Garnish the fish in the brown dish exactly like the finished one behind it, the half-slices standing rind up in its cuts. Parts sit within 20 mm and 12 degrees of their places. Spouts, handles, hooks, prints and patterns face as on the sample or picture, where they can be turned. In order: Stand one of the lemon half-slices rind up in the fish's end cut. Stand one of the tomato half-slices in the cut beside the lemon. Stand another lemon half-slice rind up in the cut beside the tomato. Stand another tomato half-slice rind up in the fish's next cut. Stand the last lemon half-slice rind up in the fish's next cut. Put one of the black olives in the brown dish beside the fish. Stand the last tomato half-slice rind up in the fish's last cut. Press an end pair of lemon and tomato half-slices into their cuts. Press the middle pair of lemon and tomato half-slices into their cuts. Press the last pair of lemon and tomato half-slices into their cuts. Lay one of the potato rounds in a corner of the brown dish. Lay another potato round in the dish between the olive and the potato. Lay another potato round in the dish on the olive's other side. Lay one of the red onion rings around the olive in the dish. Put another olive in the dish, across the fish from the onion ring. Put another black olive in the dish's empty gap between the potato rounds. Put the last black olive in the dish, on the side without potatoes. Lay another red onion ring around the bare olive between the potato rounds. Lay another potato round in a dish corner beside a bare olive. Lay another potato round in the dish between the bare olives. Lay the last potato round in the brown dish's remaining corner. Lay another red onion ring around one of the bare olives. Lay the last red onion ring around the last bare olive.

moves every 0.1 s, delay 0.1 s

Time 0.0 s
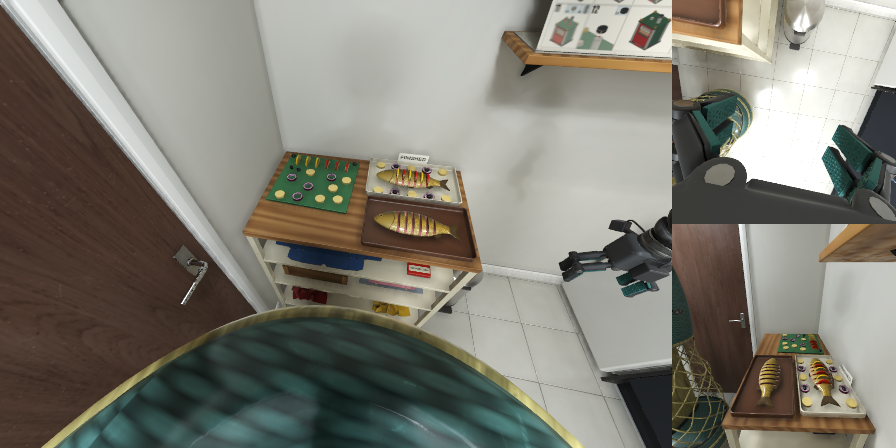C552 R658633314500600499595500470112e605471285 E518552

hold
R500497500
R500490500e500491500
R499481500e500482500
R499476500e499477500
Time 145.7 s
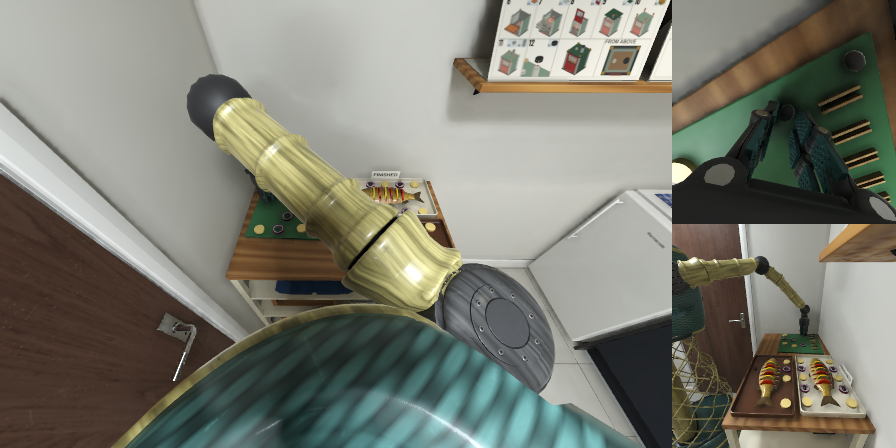C551 R423690447500600500571500570025e450550362 E460550

R500500500500500500500
R500500500
hold
R500500499500500500488
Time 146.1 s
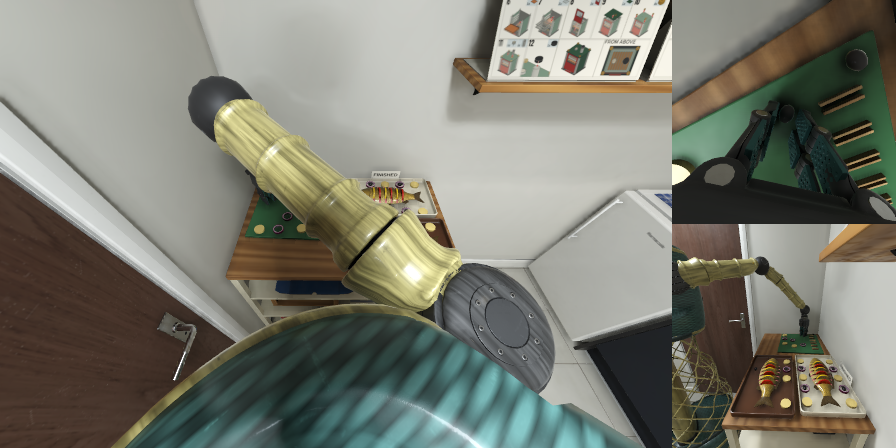C550 R423690447500600500571500570025e450551362 E460551

hold
hold
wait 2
R500499500500500500497
hold
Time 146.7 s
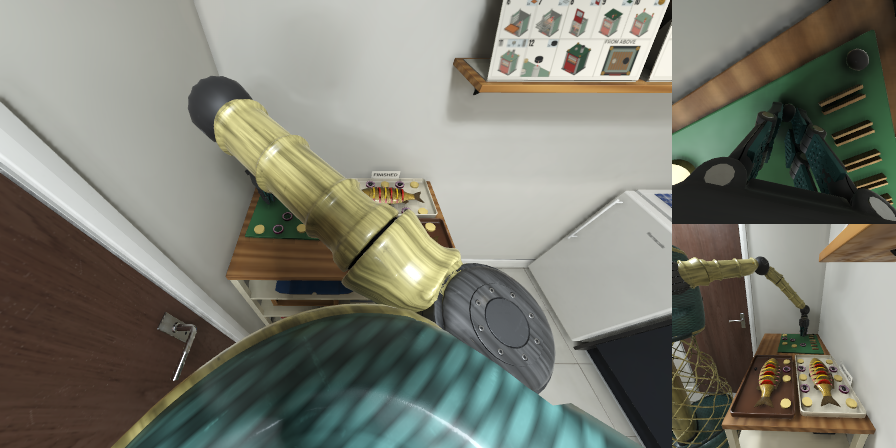C550 R423690447500600500571500570015e450551362 E460551

hold
hold
R500493499
R503486498500499500500
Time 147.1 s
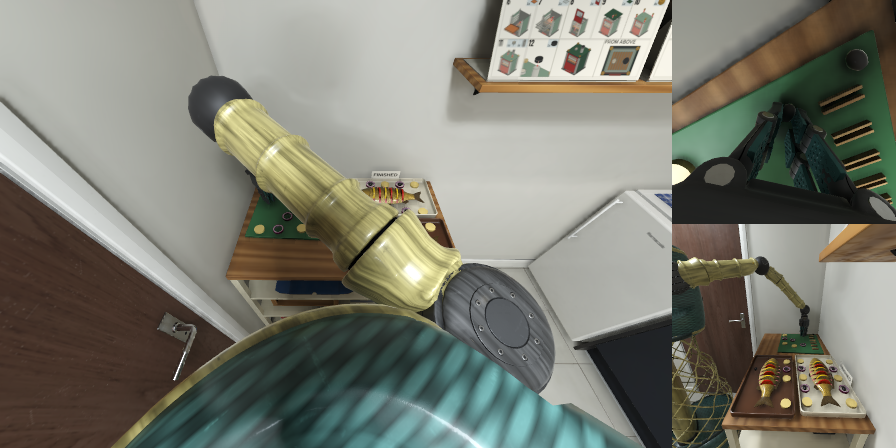C551 R423689447500600500571500570015e450550362 E460551

R517481495500497500500e503477496
R533481492500496500500
R545485489500494500500
R552490488500493499500
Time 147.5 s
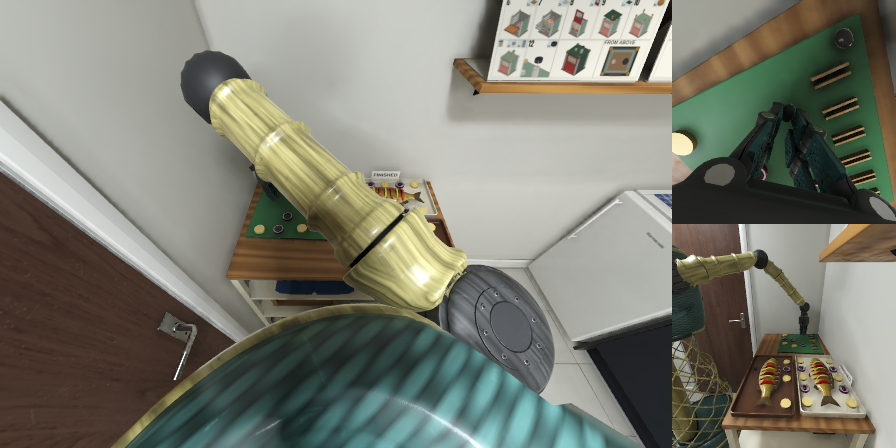C550 R436682444499600500567500574015e454538362 E460551

R554494487500493499500
R553496487500493500500
R553497487499492500500e529477513
R554498487499492499500e530480513
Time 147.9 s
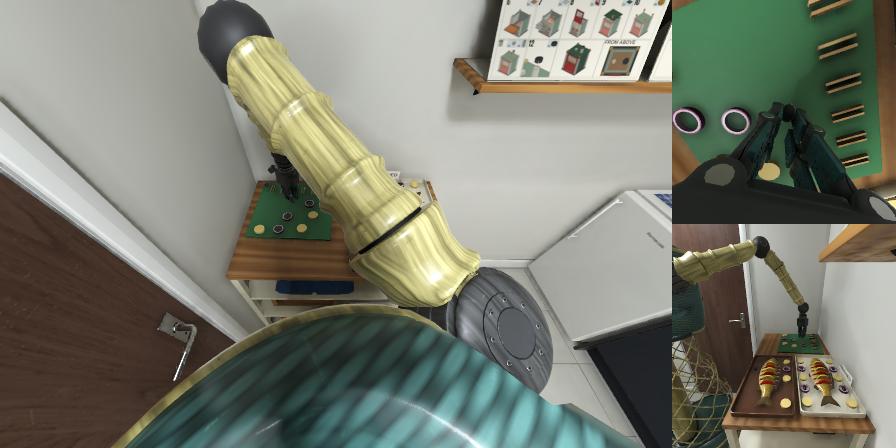C550 R459680439499600500558500581015e467525367 E460551

R554499487500493499500e533481514
R553500487500493499500
R553500487500492499500
R553500486500493499500
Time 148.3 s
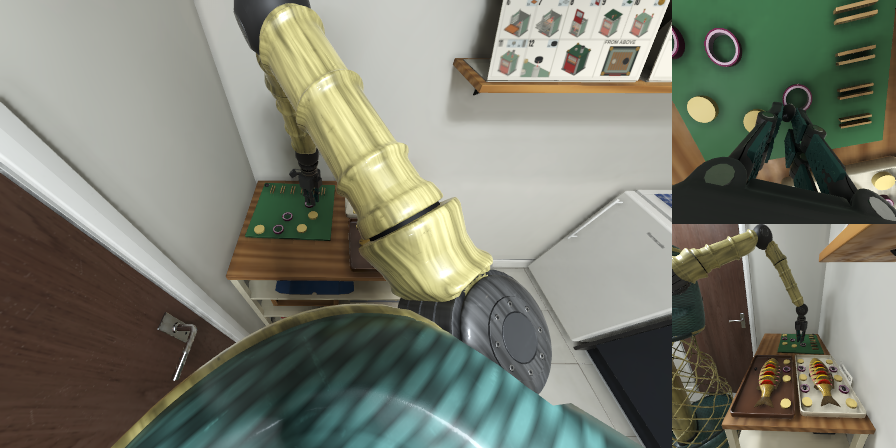C550 R482680433500600501549500587015e483517374 E460551

R553499487500493500500
R553500487499493500500
R554500487499492499500
R554500487500492499500e542491509
